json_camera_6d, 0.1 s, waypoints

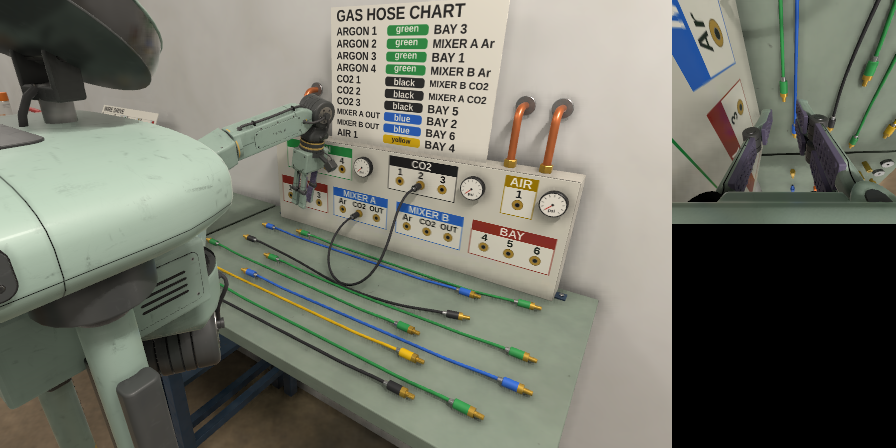R -87 -73 1143, -16 84 52, -63 32 -71, 30. Base. Camera 519, -1 -91 -41
{"arm": {"position": [-0.087, -0.073, 1.143], "rotation": [0.758, 0.442, -0.480, -0.632, 0.318, -0.706], "gripper": 0.030}, "base": [0.000, 0.000, 0.000]}

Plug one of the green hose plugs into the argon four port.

{"arm": {"position": [-0.096, -0.071, 1.150], "rotation": [0.782, 0.435, -0.447, -0.601, 0.334, -0.726], "gripper": 0.030}, "base": [0.001, 0.000, 0.000]}
